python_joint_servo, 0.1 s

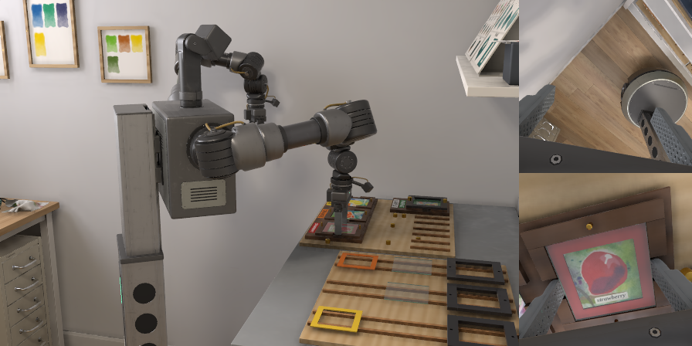R joints 100 -1 -111 89 -69 10 32, 504 -8 40, 0 0 -100, -53 -85 0, 99. L joints -11 125 10 116 -71 29 127, 377 515 231, 0 0 -100, 0 -100 0, 110. Torso joints 721. Base. Camera -221 -1693 650, 26 94 -23, 96 -27 -1
right.servo_j([1.745, -0.017, -1.936, 1.548, -1.206, 0.183, 0.555])
right.gripper.move(0.099)
left.servo_j([-0.184, 2.183, 0.170, 2.026, -1.235, 0.510, 2.225])
left.gripper.move(0.110)
torso.move(0.721)
base.move(0.000, 0.000, 0.000)

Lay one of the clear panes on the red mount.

right.servo_j([1.743, -0.018, -1.937, 1.548, -1.205, 0.181, 0.555])
right.gripper.move(0.110)
